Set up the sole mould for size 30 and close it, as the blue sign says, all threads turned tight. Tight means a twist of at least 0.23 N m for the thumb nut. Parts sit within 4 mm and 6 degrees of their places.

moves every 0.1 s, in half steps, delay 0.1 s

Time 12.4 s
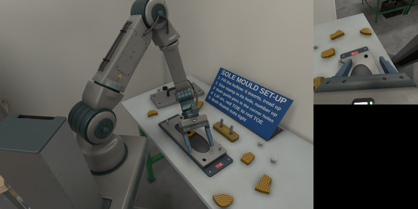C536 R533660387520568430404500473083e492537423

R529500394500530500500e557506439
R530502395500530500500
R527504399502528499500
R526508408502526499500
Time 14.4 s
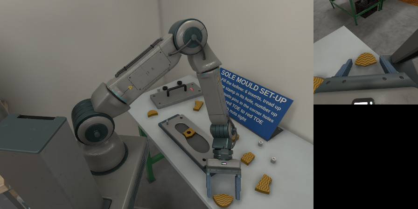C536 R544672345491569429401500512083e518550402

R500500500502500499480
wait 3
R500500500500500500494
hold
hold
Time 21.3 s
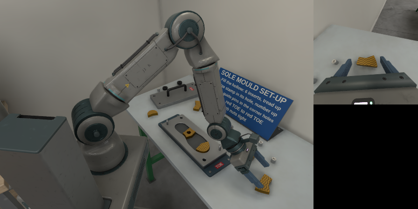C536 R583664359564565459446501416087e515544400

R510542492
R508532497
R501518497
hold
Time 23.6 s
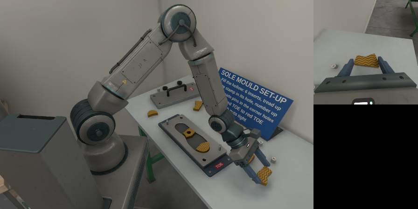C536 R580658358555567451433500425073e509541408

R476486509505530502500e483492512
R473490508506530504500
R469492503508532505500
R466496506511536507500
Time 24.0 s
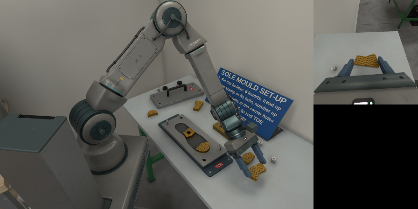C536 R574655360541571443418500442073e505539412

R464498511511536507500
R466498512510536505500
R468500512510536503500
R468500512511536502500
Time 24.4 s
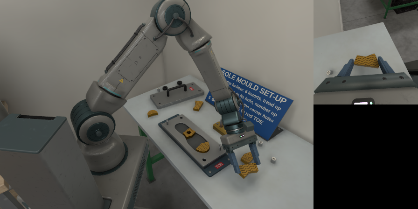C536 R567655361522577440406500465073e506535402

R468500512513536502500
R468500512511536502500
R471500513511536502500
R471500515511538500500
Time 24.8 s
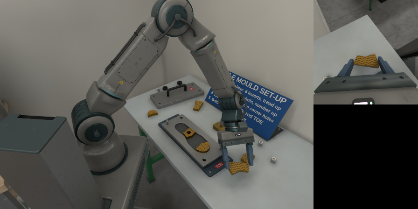C536 R560655364505583444400500491073e507533397

R471500515510538498500
R472498517510536498500
R473498518510536498500
R474498516508536497500
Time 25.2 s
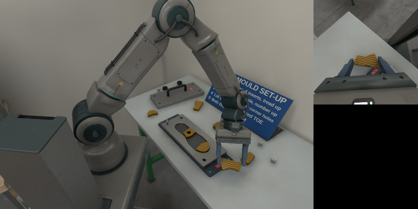C536 R554656367491587451402500518073e508532393

R474500516508538497500
R475500518506538498500
R477498519506538498500
R477498519504538499500
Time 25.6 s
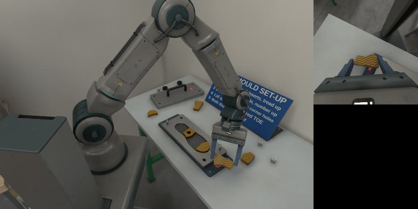C536 R548656371481590460410500545073e508531391

R477498519502538499500
R477498519502538499500
R480498520500538500500
R480498520500538500500
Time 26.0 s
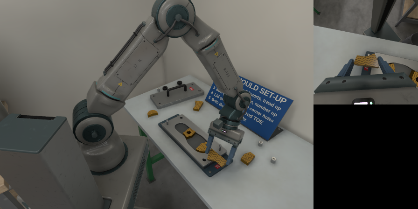C536 R543656375472591469426500568073e507531390

R480498522499536503500
R482498521499538503500
R482498521498538505500
R482498521498538505500
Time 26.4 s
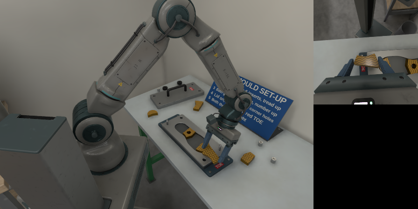C536 R539656379463590478448500585073e508532391

R483496523498536507500
R483496523498536507500
R485496523497536510500
R485496524498538511500
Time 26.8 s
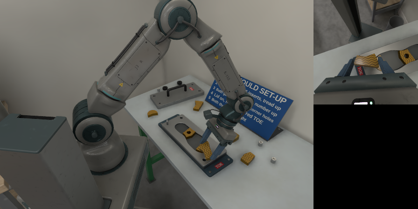C536 R536656384455588488473500596073e509533391

R488498526500538511500
R488498526500536511500
R488496526500536511500
R489496528500536513500
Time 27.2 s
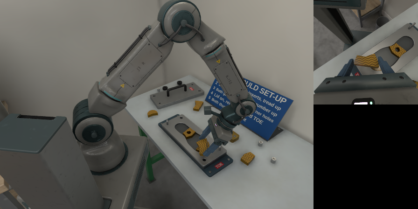C536 R533655390446584500500500600073e511535390

R489496528502536512500
R491496527504536511500
R491496527505536513500
R491496529505536513500
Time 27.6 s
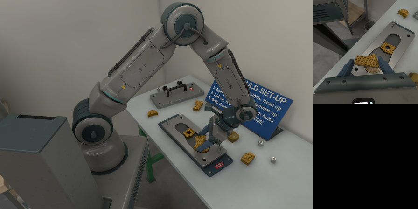C536 R530655395441579516526500597073e513536388

R494496530504536511500
R494496530506536511500e506502476
R496498529508536510500
R497500527508536510500
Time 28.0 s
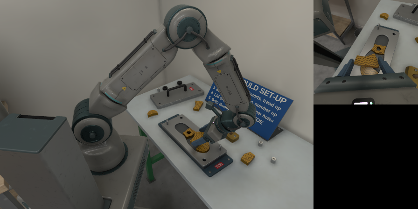C536 R529655402441573535551500586073e515537385

R496502529507536508500
R496504531506536506500
R500508528506534506500
R500512523504532505500
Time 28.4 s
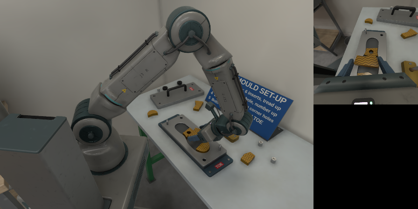C536 R528655408449568553572499570073e516538381

R500516517503524503500
R500516511503516501500
R500516506502508499500
R499514504500504500500
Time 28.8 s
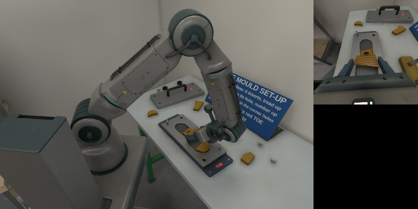C536 R528659412458565563583499555073e517539378

hold
hold
hold
hold
hold
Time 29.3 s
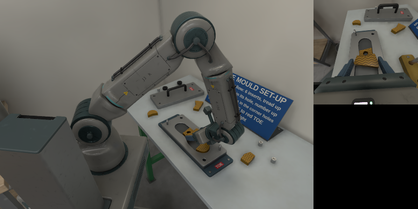C536 R528661413459565564584499554073e518541378

R500500500
R500504500
R498506501501502502500
R497508499
R499508498
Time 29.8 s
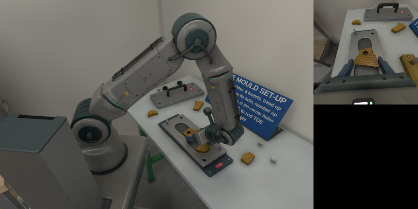C536 R528662413459565564585500553073e519541378

R502508499
R500508500
R500508500
R499508498
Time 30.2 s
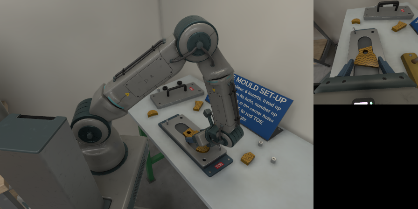C536 R528664413459565564585500553073e520543378

R500508500
R500508500
hold
hold
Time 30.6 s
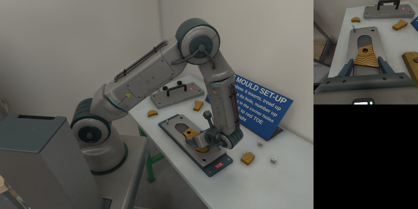C536 R528666413459565565585500553073e521545378

hold
R500500500500500500510
R500500500500500500509
hold
hold
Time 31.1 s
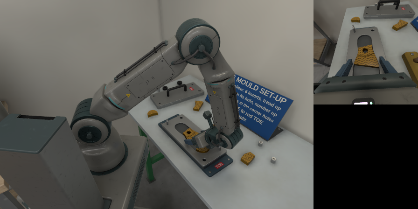C536 R528666413460565565585500553082e521545378

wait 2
R496478501
R491458510500502500487
R468452535499504498500
R446462562497508499500
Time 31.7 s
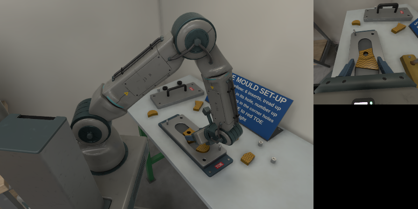C536 R527661414460565565585500552069e519541378

R431476578497510499500
R428486582498510501500
R426494582500510500500
R426498582499510498500
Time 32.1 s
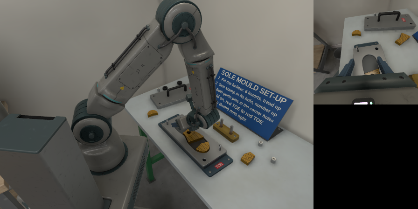C536 R512656431465566567589500546069e511533384

R426500582497510499500
R426500582497512499500
R426502582497512499500
R427506580498510501500
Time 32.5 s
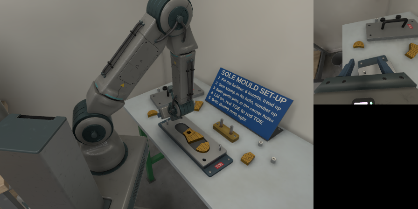C536 R497656449472567568592500539069e506530392

R433512578500510500500
R439520571500510500500
R455526551499508498500
R473528531
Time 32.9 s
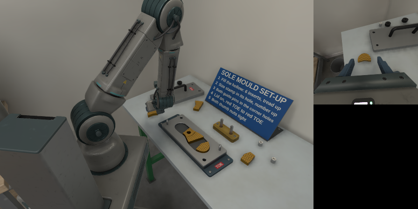C536 R482659465476568570595500532069e501532406

R490522514500502500500
R498516505e510518509
R498508501e509510501
hold
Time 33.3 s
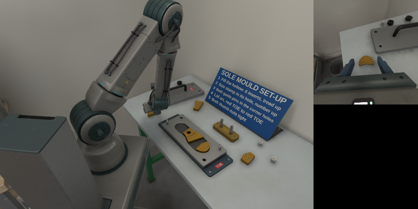C536 R480664468477568570595500531069e502537413

R500500500
hold
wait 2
R498518505
R496536512
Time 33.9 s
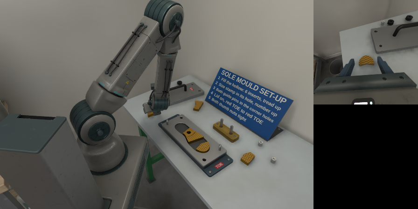C536 R480664468477568570595500531069e502537413

R497540514
R499532509
R499518503
hold
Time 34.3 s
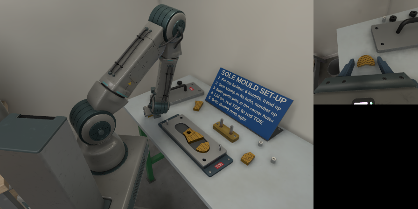C536 R479671470477568570595500531069e505544418

hold
R499498498500500500481
hold
R500500500
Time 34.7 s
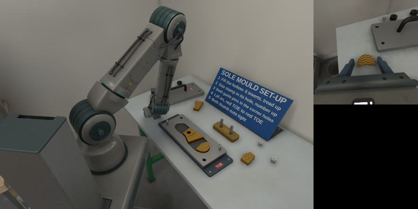C536 R479672470477568570595500531063e505545419

hold
hold
R500500500500500500494
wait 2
R502478499
R505454496
R515428484500498500500
